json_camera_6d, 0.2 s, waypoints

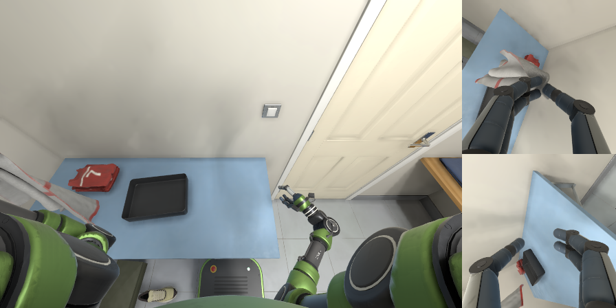R 260 197 855, -47 -20 86, 33 86 39, 46, tips 0 -32 145, 12 31 147, -12 31 147. L -646 9 439, -55 15 82, -27 -96 0, 0, tips 0 13 144, 12 -3 146, -12 -3 145. Base. Head 0 54. Camera 1820, 0 -59 -81
{"right": {"position": [0.260, 0.197, 0.855], "rotation": [0.818, -0.467, 0.335, 0.333, 0.860, 0.386], "gripper": 0.046, "thumb": [0.000, -0.032, 0.145], "index": [0.012, 0.031, 0.147], "middle": [-0.012, 0.031, 0.147]}, "left": {"position": [-0.646, 0.009, 0.439], "rotation": [-0.792, 0.226, -0.567, -0.273, -0.962, -0.002], "gripper": 0.000, "thumb": [0.000, 0.013, 0.144], "index": [0.012, -0.003, 0.146], "middle": [-0.012, -0.003, 0.145]}, "base": [0.000, 0.000, 0.000], "head": [0.001, 0.943]}

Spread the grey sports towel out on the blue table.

{"right": {"position": [0.260, 0.197, 0.855], "rotation": [0.818, -0.466, 0.336, 0.332, 0.861, 0.386], "gripper": 0.046, "thumb": [0.000, -0.032, 0.145], "index": [0.012, 0.031, 0.147], "middle": [-0.012, 0.033, 0.147]}, "left": {"position": [-0.605, -0.069, 0.448], "rotation": [-0.847, 0.112, -0.519, -0.097, -0.994, -0.057], "gripper": 0.000, "thumb": [0.000, -0.015, 0.128], "index": [0.012, 0.018, 0.133], "middle": [-0.012, 0.018, 0.133]}, "base": [0.000, 0.000, 0.000], "head": [0.001, 0.943]}
